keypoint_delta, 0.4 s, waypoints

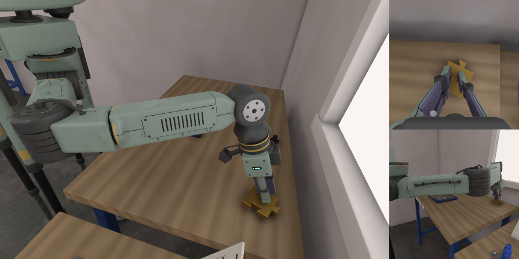R 195 409 323, 36 93 -10, -26 0 -97, 15. Base. Camera 461, 3 57 82, 100 -5 0

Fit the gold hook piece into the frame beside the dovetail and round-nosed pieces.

R482457578494499470495499501 B500500500
